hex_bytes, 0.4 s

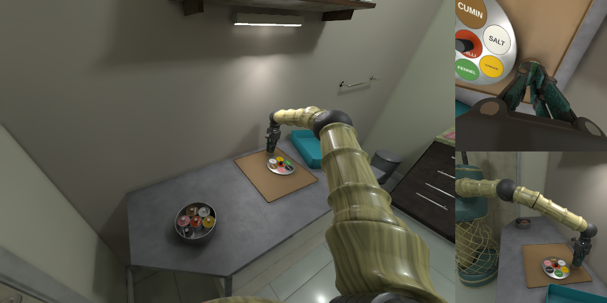R 299 655 958, 0 100 0, -46 0 89, 9. Base. Camera 718, 0 58 81, 100 0 0

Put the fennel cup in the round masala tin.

7FB803707800800800FFF800800800
